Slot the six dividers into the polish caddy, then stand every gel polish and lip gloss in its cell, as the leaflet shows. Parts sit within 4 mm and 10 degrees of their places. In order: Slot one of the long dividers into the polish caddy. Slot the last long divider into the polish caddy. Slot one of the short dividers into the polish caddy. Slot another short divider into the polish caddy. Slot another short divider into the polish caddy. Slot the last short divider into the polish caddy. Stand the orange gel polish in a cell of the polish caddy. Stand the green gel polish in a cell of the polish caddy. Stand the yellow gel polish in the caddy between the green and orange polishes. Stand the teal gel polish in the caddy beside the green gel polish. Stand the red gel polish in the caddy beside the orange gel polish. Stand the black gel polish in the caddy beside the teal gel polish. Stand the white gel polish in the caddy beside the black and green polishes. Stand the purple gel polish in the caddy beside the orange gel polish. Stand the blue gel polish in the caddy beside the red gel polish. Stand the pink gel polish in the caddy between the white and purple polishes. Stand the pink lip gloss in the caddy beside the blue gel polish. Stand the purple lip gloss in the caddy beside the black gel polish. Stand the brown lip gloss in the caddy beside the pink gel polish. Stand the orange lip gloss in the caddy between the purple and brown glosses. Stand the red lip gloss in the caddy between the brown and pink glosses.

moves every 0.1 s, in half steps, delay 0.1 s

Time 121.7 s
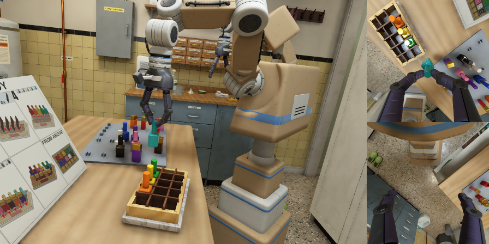C516 R548521556500600500431500427126t500426646i500574647e610457568 L486549408499600501418499558010t500513645i500487646e541470418

L521538450496508500500
L512536474
L506528490
L504514500
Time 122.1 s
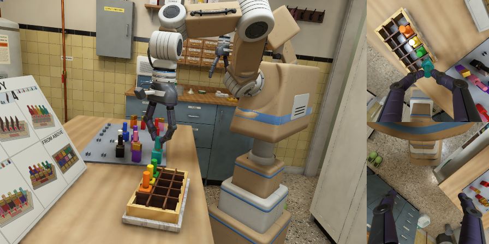C516 R548521556500600500431500427126t500426646i500574647e610457568 L489556402500600500420500561010t500513645i500487646e542473415

L504504500500500500500
hold
L502496500
hold
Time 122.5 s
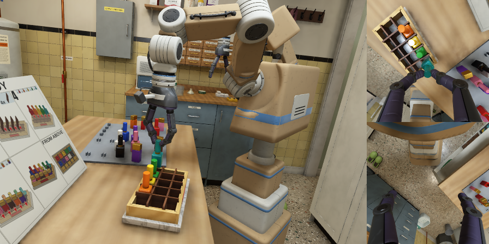C516 R548521556500600500431500427126t500426646i500574647e610457568 L489558401500600500420500561010t500513645i500487646e542474414

L502498502498502500500
L502500502496506500500
L502504502
L502506500
L504508500
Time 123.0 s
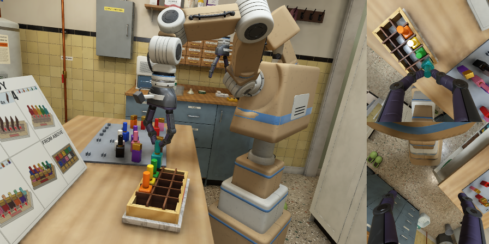C516 R548521556500600500431500427126t500426646i500574647e610457568 L489559402500600498422501563010t500513645i500487646e542474414

L504508498
L506508498
L504508498
L504508500
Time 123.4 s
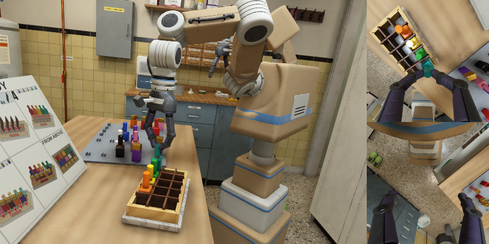C516 R548521556500600500431500427126t500426646i500574647e610457568 L489561401500600498422501563010t500513645i500487646e542475413

L504508500
L502508502
L502508502
L502508502
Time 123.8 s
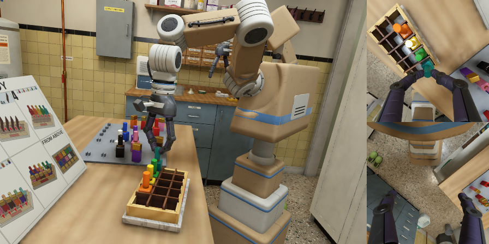C516 R548521556500600500431500427126t500426646i500574647e610457568 L489563401500600498422501563010t500513645i500487646e541476412

L504508500
L504508500
L502508500
L502510500
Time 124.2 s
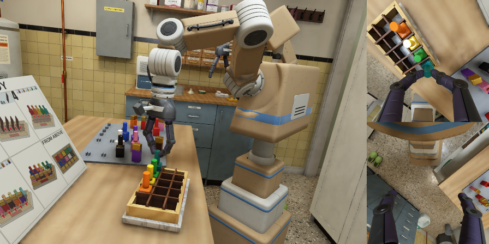C516 R548521556500600500431500427126t500426646i500574647e610457568 L489566401500600498422501563010t500513645i500487646e541478412

L502510500
L504506500
hold
hold
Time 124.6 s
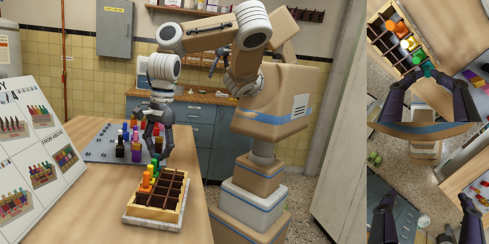C516 R548521556500600500431500427126t500426646i500574647e610457568 L489568401500600498422501563009t500513645i500487646e541479411

hold
Lt500492497i500513495
Lt500499500i500501500
L504492500t500502500i500498500
L504486502t500503500i500497500
L502470504
